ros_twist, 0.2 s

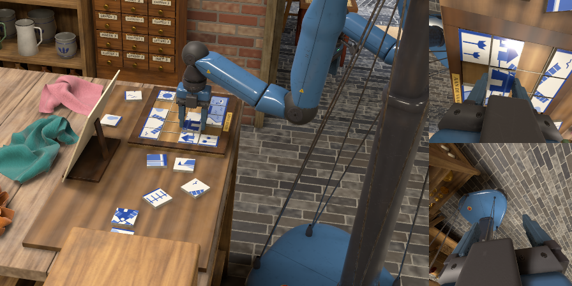R 220 -230 61, 0 0 -100, 0 -100 0, 94. L 401 289 51, 0 0 -100, 89 45 0, 54. Base. Camera -465 1496 983, 45 -70 -56, -82 -57 5

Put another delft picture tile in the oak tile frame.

right_twist: {linear: {x: 0.000, y: 0.000, z: 0.000}, angular: {x: 0.00, y: 0.00, z: 0.00}}
right_gripper: {position: 0.094}
left_twist: {linear: {x: 0.001, y: -0.001, z: -0.022}, angular: {x: 0.00, y: 0.00, z: 0.00}}
left_gripper: {position: 0.044}
cmd_vel: {linear: {x: 0.000, y: 0.000}, angular: {z: 0.00}}
